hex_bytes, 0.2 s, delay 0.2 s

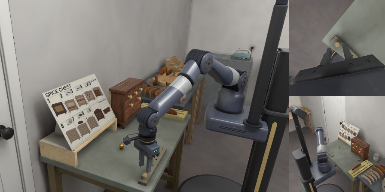R 35 605 795, 0 100 0, -61 0 79, 37. Base. Camera 685, 2 35 94, 100 -5 0

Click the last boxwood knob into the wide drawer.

7F8802870800800800AA7800800800
